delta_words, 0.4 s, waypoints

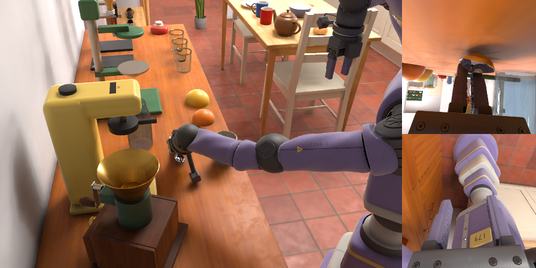R 345 406 831, 0 100 0, 90 0 43, 41. L -68 648 824, -22 72 66, -95 0 -32, 5. Camera 665, 0 59 81, 100 0 0

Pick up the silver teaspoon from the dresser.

R right 0 tipaway 0 L right 10 up 60 near 20 ccw 1 close 4
